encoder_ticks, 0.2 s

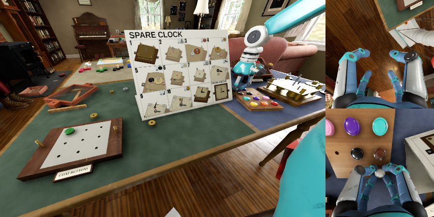R joints 38 97 -75 86 105 -52 -17, 321 -638 27, -1 0 -100, 98 19 -1, 21, tips 0 -16 124, 17 0 124, 0 19 123, -18 0 123. L joints 83 85 -55 116 -69 103 -36, 375 334 335, 0 0 -100, 0 -100 0, 61, tips 0 37 123, 37 0 123, 0 -37 123, -37 0 123. Torso joints 444. Base. Head -37 37. Camera 146 -52 270, 64 -48 -60, -60 -80 0
2476,3149,1199,3026,3238,1456,1857,21,0,-16,124,17,0,124,0,19,123,-18,0,123,2994,3011,1426,3370,1267,3215,1642,61,0,37,123,37,0,123,0,-37,123,-37,0,123,444,0,0,2048,1628,2469

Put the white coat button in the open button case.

2477,3155,1201,3033,3238,1453,1860,5,0,-10,120,8,0,119,0,10,119,-10,0,119,2994,3011,1427,3370,1267,3215,1642,62,0,37,123,38,0,123,0,-38,123,-38,0,123,444,0,0,2048,1630,2469
